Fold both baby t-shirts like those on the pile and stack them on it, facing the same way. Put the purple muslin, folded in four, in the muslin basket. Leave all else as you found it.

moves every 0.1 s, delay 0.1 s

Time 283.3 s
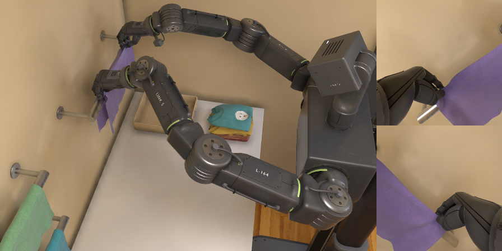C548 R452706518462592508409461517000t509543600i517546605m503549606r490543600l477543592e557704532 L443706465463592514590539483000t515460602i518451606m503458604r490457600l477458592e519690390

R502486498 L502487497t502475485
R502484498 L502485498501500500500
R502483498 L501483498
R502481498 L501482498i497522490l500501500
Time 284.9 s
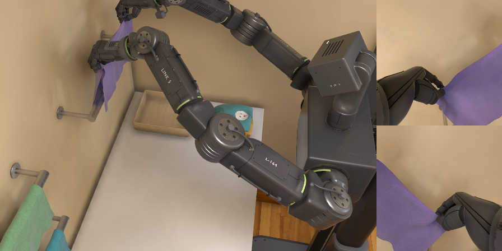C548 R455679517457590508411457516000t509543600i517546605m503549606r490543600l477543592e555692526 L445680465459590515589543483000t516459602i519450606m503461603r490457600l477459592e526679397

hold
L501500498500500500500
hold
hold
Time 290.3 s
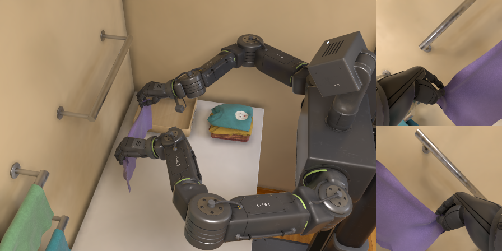C548 R467745487456589509412455517000t509543600i517546605m503549606r490543600l477543592e560723534 L457745433456589511588545483000t516459602i519450606m503461603r490457600l477459592e518698353

hold
hold
hold
R501500500 L501500499
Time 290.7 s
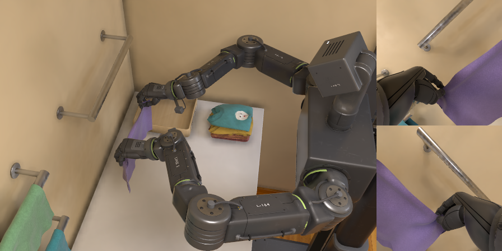C548 R467745487456589509412455517000t509543600i517546605m503549606r490543600l477543592e560723534 L457745433456589511587545483000t516459602i519450606m503461603r490457600l477459592e518698353

R501505500e499504500 L501505499e499510501
R501513500e499512500 L501513499e499518501
R501522500e499520500 L501522499e499525501
R501529500e500527499 L501528499e499529502
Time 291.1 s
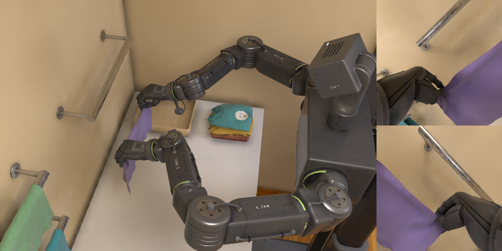C548 R467748486456589509412455517000t509543600i517546605m503549606r490543600l477543592e559726534 L457749433456589511587545483000t516459602i519450606m503461603r490457600l477459592e517703353

R501530500e500528499 L501529499e499530502
R501527500e500527500 L501527499e499528502
R501523500e499525500 L501524499e499526502
R501523500e500525500 L501523499e499526502
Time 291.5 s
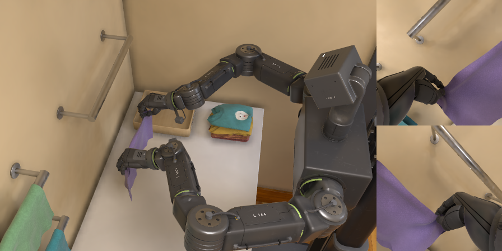C548 R467759486456589509412455517000t509543600i517546605m503549606r490543600l477543592e560736534 L457759433456589511588545483000t516459602i519450606m503461603r490457600l477459592e517712353

R501521500e499524500 L501521499e499524502
R501521500e499524500 L500521499e500524502
R501523500e499525500 L500523500e500526502
R501523500e499526500 L501523500e500527501
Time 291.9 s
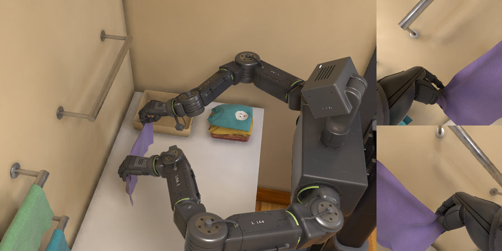C548 R467767486456589509412455517000t509543600i517546605m503549606r490543600l477543592e560745534 L457767433456589511587545483000t516459602i519450606m503461603r490457600l477459592e517721353

R501519501e499524500 L501519500e500524501
R501510500 L501510499
R501503500
hold
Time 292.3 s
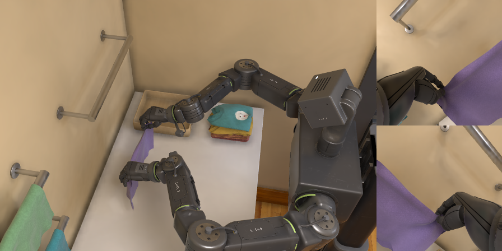C548 R467773487456589509412455517000t509543600i517546605m503549606r490543600l477543592e559751534 L457774433456589511587545483000t516459602i519450606m503461603r490457600l477459592e517727353

hold
hold
hold
R501500500
Le498518496
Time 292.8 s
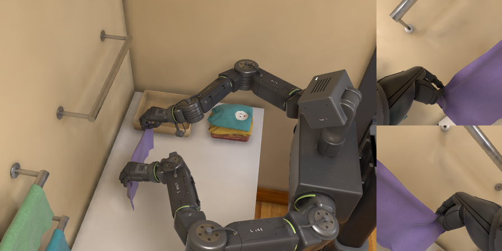C548 R467773486456589509412455517000t509543600i517546605m503549606r490543600l477543592e559751534 L457774433456589511587545483000t516459602i519450606m503461603r490457600l477459592e517727353

L502499500e496537495
L501500499e496552494
Re499501499 Le498555496
Le501556498
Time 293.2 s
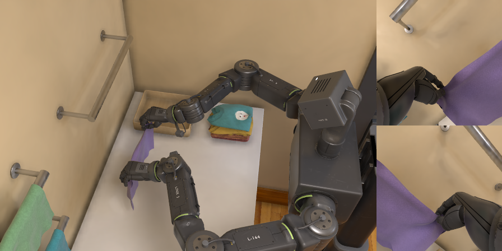C548 R467773487456589509412455517000t509543600i517546605m503549606r490543600l477543592e559751534 L457773433456589511588545483000t516459602i519450606m503461603r490457600l477459592e516741351

Le503557504
Le506558507
Le508557513
Le511556517
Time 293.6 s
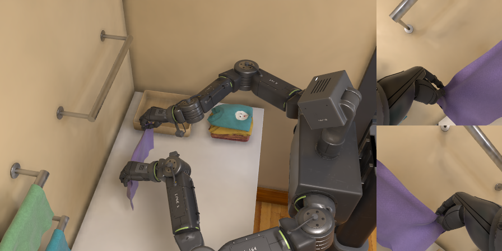C548 R467774487456589509412455517000t509543600i517546605m503549606r490543600l477543592e559751534 L457773433456589511588545483000t516459602i519450606m503461603r490457600l477459592e518760352

Le513554523
R501502500 L501503498e514546522
R502507499 L501508498500499500500e511532515
R502512499 L502513499
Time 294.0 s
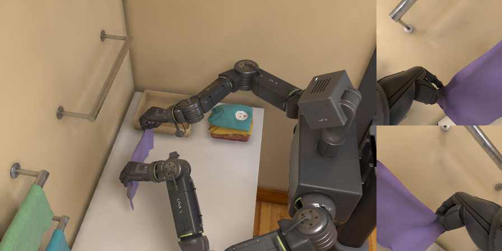C548 R467774487456589509412455517000t509543600i517546605m503549606r490543600l477543592e559751534 L457774433456589511588545483000t516459602i519450606m503461603r490457600l477459592e522776359

R503516498500499501500 L502516499
R503518498 L504518499500499501500
R504520498 L505518499
R506520498 L506520500
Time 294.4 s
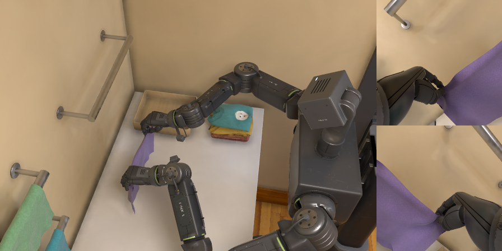C548 R468781486455589509413454516000t509543600i517546605m503549606r490543600l477543592e560755534 L458781433456589510588545484000t516459602i519450606m503461603r490457600l477459592e524781359

R508521498500500501500 L507521499
R510522497e505509502 L511522498500500501500
R514522496500500502500 L515522497500500502500
R519522496501500503500 L520522496500500503500
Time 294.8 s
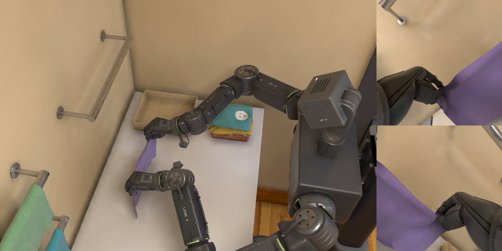C548 R471788485454588509413453516000t509543600i517546605m503549606r490543600l477543592e562758535 L461788433455589510587546484000t516459602i519450606m503461603r490457600l477459592e528785357

R523523495501500503500 L523523496500500503500
R525523495501500503500 L525524495501500503500
R526525495500500503500 L526524494501500503500e516514487
R527526494501500503500 L527526494501500503500e517514487
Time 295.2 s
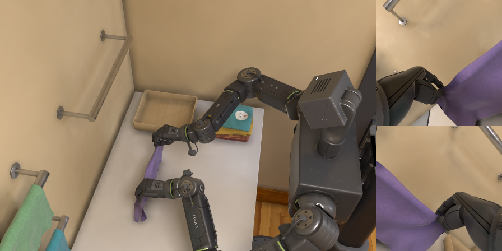C548 R479797484451586509415450516000t509543600i517546605m503549606r490543600l477543592e567764537 L469797431451587511585550484000t516459602i519450606m503461603r490457600l477459592e533791353

R529528494501500504500 L529527494501500504500e519515487
R530528494501500504500 L530528494501500504500e521516488
R531528494501500504500 L530527494501500504500e523517489
R530526494501500504500 L530526494500500504500e528521492
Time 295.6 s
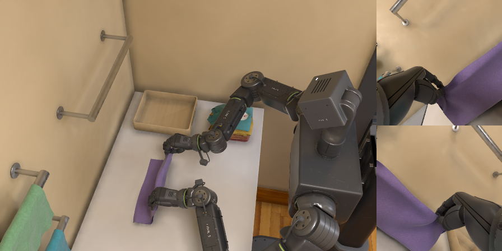C548 R489807482446584510418446515000t509542600i517546605m503549606r490543600l477543592e572770538 L479806429447584512583554485000t516459602i519450606m503461603r490457600l477459592e541796348

R529525494500500504500 L530525494500500504500e533524494
R528522494500500504500 L529523494501500504500e536524496
R528520494501500504500 L528520495501500504500e537522497
R526518494501500503500e516517499 L526518495501500504500e537520498
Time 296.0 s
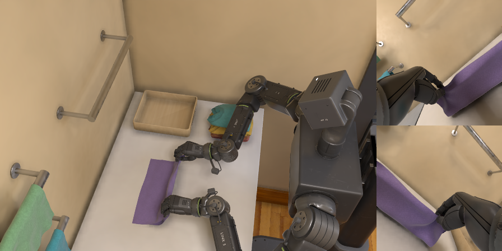C548 R499815480442581511420441515000t509542600i517546605m503549606r490543600l477543592e577775538 L489815428443581513580558485000t516459602i519450606m503461603r490457600l477459592e553805346

R525517495501500503500e519520498 L525516495e537518498
R524515495501500503500e521521497 L524515495500500503500e534515498
R522513496501500504500e521520497 L522513495500500504500e527510496
R521511496e520518497 L520511495e520506495
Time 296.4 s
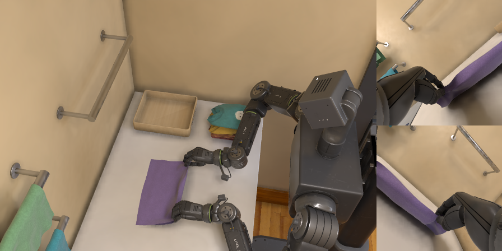C548 R507820479439579511423438514000t509542600i517546605m503549606r490543600l477543592e584782537 L497820426440579513578561485000t516459602i519450606m503461603r490457600l477459592e565810345

R518509496500500502500t508521487e518514497 L519510496501500502500e515503494
R517508496500500502500e515511497 L517508496501500502500
R515506497e514509498 L515506497
R513506497e513508498 L513505497
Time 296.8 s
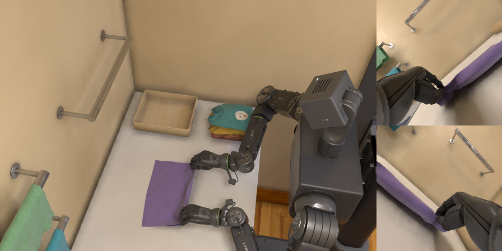C548 R513823478437577511424436514000t509542600i517546605m503549606r490543600l477543592e590787536 L503823425438577514576563486000t516459602i519450606m503461603r490457600l477459592e570811343

R511504498500500501500e512508498 L512504498500499501500
R509503498e509506498 L509503498
hold
L502500499
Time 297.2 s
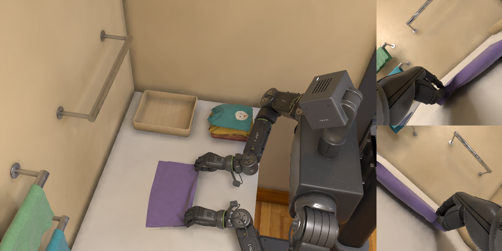C548 R516825477437577511425436514000t509542600i517546605m503549606r490543600l477543592e593789536 L506824425437577513576564486000t516459602i519450606m503461603r490457600l477459592e572811342

L501500499
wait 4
R500500501 L500500501
hold
hold
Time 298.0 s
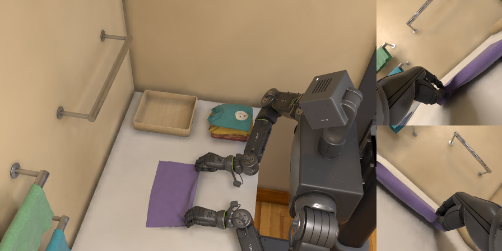C548 R516825477437577511425436514000t509542600i517546605m503549606r490543600l477543592e593789536 L506824425437577513576564486000t516459602i519450606m503461603r490457600l477459592e572811343

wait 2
R501499499t507520488i500484493m501490495l500501500 Lt501478486i498522490m501503498r500499501l500499500
R502499498t506506496i501494497m501498497r500507502l499507501e504504498 L501499499500501500500t499491495i498511496m500495501r500494501l499494501
R503499498t504484503i501510500m500510499r500517502l499518501e506506497 L502499499t498514502i500494499m499481503r500484502l498482501
R503499497500500499500t504472504i500519500m501514499r500520501l499521500e507506497 L502499498t498528503i500486499m500478502r500482501l500477500
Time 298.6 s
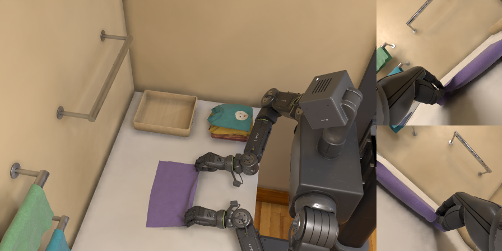C548 R516825477437577511425436514000t509542600i518546605m503551605r490547601l476547592e594790536 L506824425437577513576564486000t515459601i517449606m503459603r490453601l476456593e572811342

R503498498t504469504i499520501m500514500r500514500l501515499e506505497 L503499498t497530503i500484499m501480502l501484499
R504498498t501482501i500511500r500508500l501508499e507505497 L503499498500500499500t499518501i500489500m501488500r500491500
R504498498t500494500i500503500r500504500l501504499e507505497 L504499498t500506500i500496500l501495499
R504498498500500499500e507505497 L504499498m500498500
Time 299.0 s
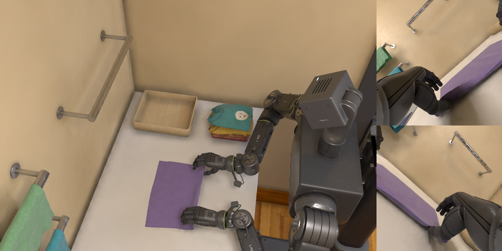C548 R517824477438577511424437514040t513513604i517566605m503565605r490564602l476566592e597791535 L507824424438577513576563486039t512487605i517434605m503435605r490436602l476436592e573811342

R504497498e506504498 L505498499500501499500
R505497498500500498500e506503498 L505498499500501498500
R506497498500500497500e507503498 L505497499500500497500
R506496499500500497500e507503498 L506497498499500497500e506502501
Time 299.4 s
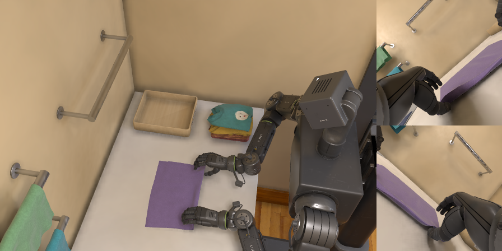C548 R518824476439578511423438514040t513513604i517565605m503566605r490566602l477568591e599793534 L509824424439578514577562485040t513487605i517434605m503435605r490434602l477433592e573811341

R505496499500500497500e506502499 L506496498499500497500e506502502
R505495499499500497500e505501500 L505494499499501496500
R504493499499499496500e502498502 L503493499499501496500
R502491500499498495500 L502491499499502495500
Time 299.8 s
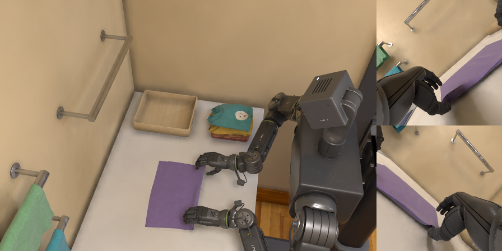C548 R520822476442581511420441514040t513513604i517565605m503566605r490566602l477568591e601793534 L510822424443581513580558484040t513487605i517434605m503435605r490434602l477433592e574811341

R501490500499497494500 L501490499499503495500
R501488500499497494500 L501488499499503494500
R501486499499496493500 L500487499498504494500
R500485500499496493500 L499485499498504493500
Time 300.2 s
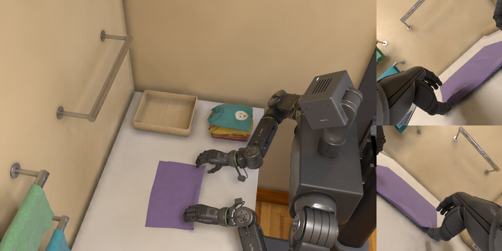C548 R521819476448585508416447512040t513513604i517565605m503566605r490566602l477568591e600790537 L511819424449585514583553481040t513487605i517434605m503435605r490434602l477433592e571810341

R496484501500495492500 L495484498497505493500
R492483501500494492500 L492483497497506492500
R488481502500493491500 L487481496497507492500
R484479503499493491500 L483479495497507491500
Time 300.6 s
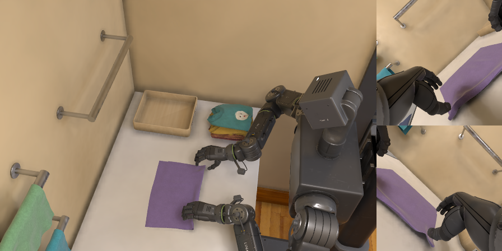C548 R519814476456590505410456507040t513513604i517565605m503566605r490566602l477568591e596785539 L509814423458590514586544474040t513487605i517434605m503435605r490434602l477433592e564808340

R481478504499493491500 L478477493497507492500
R477477504499493491500 L475476492497507492500
R474475505500493492500 L471475492497507492500e466476495
R474475504500493492500 L471475492498507492500e465472493
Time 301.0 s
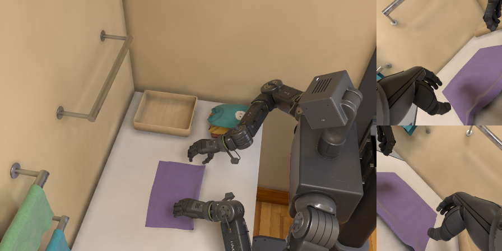C548 R512807477467594501406467499040t513513604i517565605m503566605r490566602l477568591e589779541 L501806421469594514587534464040t513487605i517434605m503435605r490434602l477433592e553801339

R482481503500495495500 L479482494e474477494
L490490496500502497500e487487496
hold
hold
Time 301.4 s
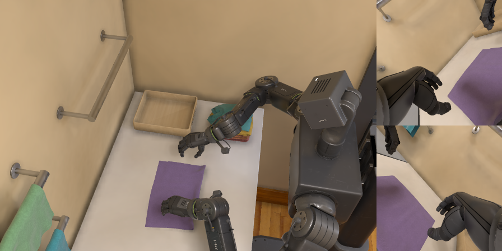C548 R506801478472596499404472494040t513513604i517565605m503566605r490566602l477568591e585776542 L494801419475596514587528460040t513487605i517434605m503435605r490434602l477433592e547795337

R501500500
R500501500t500503500i500497500m500498500r500497500l500496500 L501500500
R502506501500501498500t500509500i500492500m500492500r500492500l500490500
R504512501500501496500t500512500i500489500m500488500r500488500l500487500
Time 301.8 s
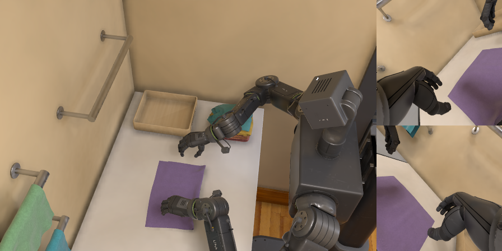C548 R506801479472596499404472494037t513514604i517564605m503565605r490564602l477565591e585776541 L495801419476596514587528460040t513487605i517434605m503435605r490434602l477433592e547795337

R506518502500502493500t500511500i500489500m500489500r500488500l500489500
R506521502500502492500t500502500i500499500m500499500r500495500l500497500
R506523502500503491500t501512496i500494498m500498499r500496500l500497500
R506524502500503491500t500502500i500496500m500496500
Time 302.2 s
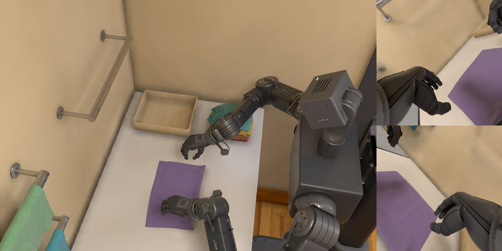C548 R508808479480598500402480496017t513525604i517554605m503555605r490553602l477554591e585778541 L495801419476596514587528460040t513487605i517434605m503435605r490434602l477433592e547795337

R506524501500503491500t499501501i500497501m500496501e497503497
R505524501499503491500t499497501i500502500m500501500
R504522501500502492500t501513496i500493498m500497499
R504521501500502493500t500501500i500499500m500498500
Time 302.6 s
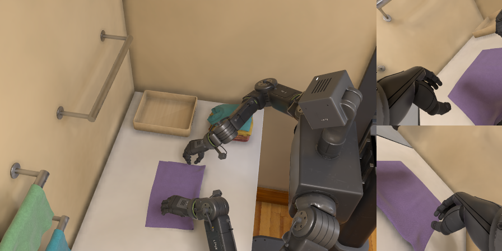C548 R510817480491600500400491500011t513528604i517551605m503552605r490551602l476552591e585779540 L495801419476596514587528460040t513487605i517434605m503435605r490434602l477433592e547795337

R504518500500501495500t501506498i500496499m500497499
R504517500500500496500t501511496i500494498m500496499
R503514500500500497500t500496502i500502501m500500501
R502513500t499492503
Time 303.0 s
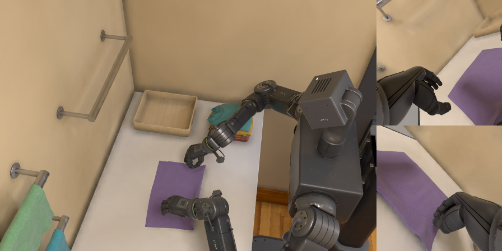C548 R511823480498600500400498501000t513538601i518546604m503548604r490551602l476552591e585781538 L495801419476596514587528460040t513487605i517434605m503435605r490434602l477433592e547795337

R501510500500500498500m500502501
R501508500
R501505500500500499500
hold
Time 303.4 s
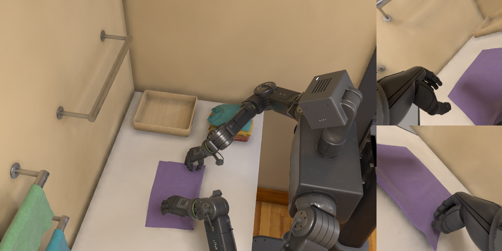C548 R511827480500600500400500501008t513529605i518550605m503550605r490551602l476552591e585782538 L495801419476596514587528460040t513487605i517434605m503435605r490434602l477433592e547795337

hold
hold
R502499499
R504499499
R506499499
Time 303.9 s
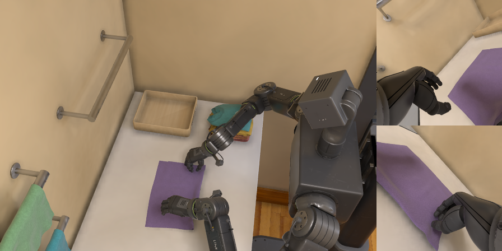C548 R512828480500600500400500501008t512529605i518550605m503550605r490551602l476552591e585782538 L495801419476596514587528460040t513487605i517434605m503435605r490434602l477433592e547795337

R507499499
R507499498
R507499498
R507499498
